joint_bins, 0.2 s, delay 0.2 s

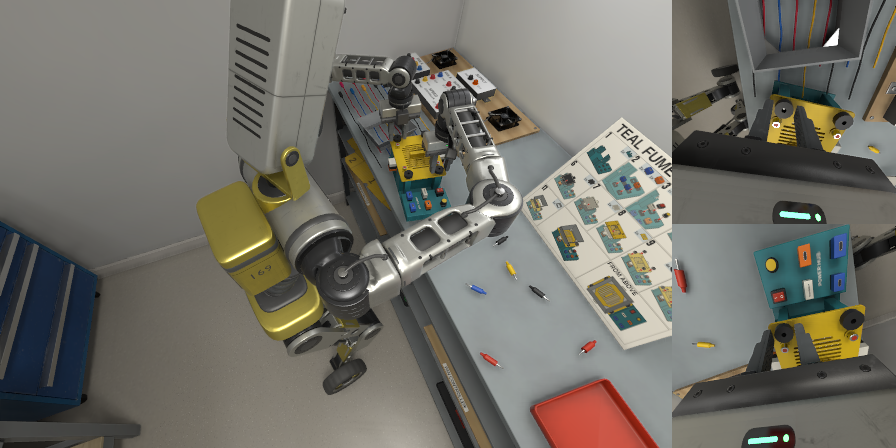R joints 92 7 -89 72 91 -92 -1, 486 18 955, 0 0 -100, -92 40 0, 30. L joints 89 43 -85 97 90 -94 -61, 468 194 955, 0 0 -100, 92 -40 0, 30. Torso joints 391. Base. Camera -21 -414 1640, 20 52 -83, 86 -49 -10

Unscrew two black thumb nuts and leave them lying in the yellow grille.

126 127 129 127 126 127 206 70 126 128 130 128 127 127 49 71 129 128 128 128
